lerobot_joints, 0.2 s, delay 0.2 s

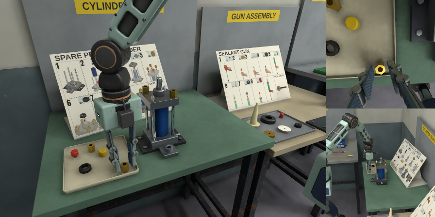R joints -32 50 14 94 -17 39 -133, 424 358 38, 0 0 -100, 13 -99 0, 31. Torso joints 388. Base. Camera -9 458 400, 80 -40 -44, -45 -89 -1
{"j1.pos": -32.3, "j2.pos": 49.6, "j3.pos": 13.8, "j4.pos": 93.8, "j5.pos": -16.5, "j6.pos": 38.8, "j7.pos": -133.0, "grip.pos": 23, "t1.pos": 387.9, "forward.pos": 0.0, "left.pos": 0.0, "turn_left.pos": 0.0}

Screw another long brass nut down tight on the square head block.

{"j1.pos": -32.3, "j2.pos": 49.6, "j3.pos": 13.7, "j4.pos": 93.8, "j5.pos": -16.5, "j6.pos": 38.7, "j7.pos": -132.9, "grip.pos": 10, "t1.pos": 387.9, "forward.pos": -0.1, "left.pos": 0.0, "turn_left.pos": 0.0}
